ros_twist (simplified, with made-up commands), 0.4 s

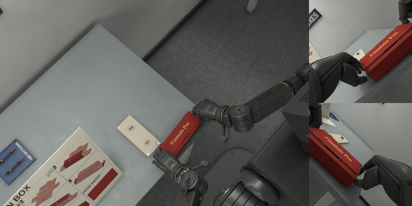R 354 -8 33, 23 10 -97, 95 18 24, 5, tips 12 26 104, 13 52 105, 5 37 62, -8 34 56, -18 33 50. L 337 184 32, 24 -6 -97, -97 2 -24, 15, tips 12 -26 105, 18 -54 106, 4 -52 105, -10 -53 102, -24 -55 92. Base. Camera 162 405 1467, 23 -23 -95, -74 -68 -1

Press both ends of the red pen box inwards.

right_twist: {linear: {x: -0.001, y: -0.005, z: -0.001}, angular: {x: 0.00, y: 0.00, z: 0.00}}
right_gripper: {position: 0.005}
right_thumb: {thumb_x: 0.000, thumb_y: 0.000, thumb_z: 0.000}
right_index: {index_x: 0.001, index_y: 0.003, index_z: 0.001}
right_middle: {middle_x: 0.000, middle_y: 0.000, middle_z: 0.000}
right_ring: {ring_x: 0.000, ring_y: 0.000, ring_z: 0.000}
right_little: {little_x: 0.000, little_y: 0.000, little_z: 0.000}
left_twist: {linear: {x: 0.000, y: 0.004, z: 0.000}, angular: {x: 0.00, y: 0.00, z: 0.00}}
left_gripper: {position: 0.014}
left_thumb: {thumb_x: 0.000, thumb_y: 0.000, thumb_z: 0.000}
left_index: {index_x: 0.000, index_y: 0.000, index_z: 0.000}
left_middle: {middle_x: 0.000, middle_y: 0.000, middle_z: 0.000}
left_ring: {ring_x: 0.000, ring_y: 0.000, ring_z: 0.000}
left_little: {little_x: 0.000, little_y: 0.000, little_z: 0.000}
cmd_vel: {linear: {x: 0.000, y: 0.000}, angular: {z: 0.000}}
